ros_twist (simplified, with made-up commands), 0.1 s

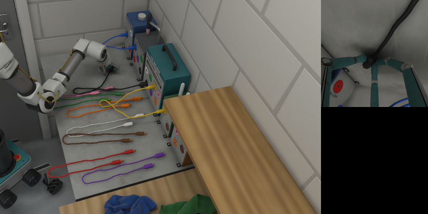R 668 -231 18, 53 16 -83, -28 96 1, 9, tips 0 -25 198, 4 2 200, -3 2 200. Base. Camera -438 -1157 1372, 59 30 -75, 58 -81 13

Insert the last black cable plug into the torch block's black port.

twist: {linear: {x: -0.055, y: -0.018, z: 0.058}, angular: {x: 0.00, y: 0.00, z: 0.00}}
gripper: {position: 0.060}
thumb: {thumb_x: 0.000, thumb_y: 0.000, thumb_z: 0.000}
index: {index_x: 0.000, index_y: 0.000, index_z: 0.000}
middle: {middle_x: 0.000, middle_y: 0.000, middle_z: 0.000}
cmd_vel: {linear: {x: 0.000, y: 0.000}, angular: {z: 0.00}}
